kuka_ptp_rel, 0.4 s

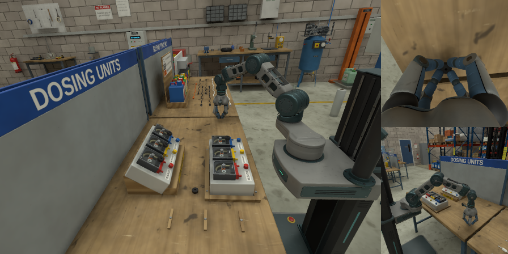R joints 85 -36 46 76 1 58 2, 382 -529 42, -1 -1 -100, 61 -79 0, 19, tips 0 -16 157, 21 0 157, 0 22 157, -17 0 156. Torso joints 578. Base. Camera 473 724 612, 9 -88 -46, -100 -8 -5

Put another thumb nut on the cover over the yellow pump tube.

PTP_REL {A1 4.29, A2 -12.80, A3 -13.24, A4 16.67, A5 -0.41, A6 -3.25, A7 -25.38}
GRIP(3.6)
SET_thumb({thumb_x 0.0, thumb_y 5.0, thumb_z -2.8})
SET_index({index_x -6.8, index_y 0.0, index_z -4.5})
SET_middle({middle_x -1.0, middle_y -6.0, middle_z -4.0})
SET_ring({ring_x 5.0, ring_y 0.0, ring_z -3.9})
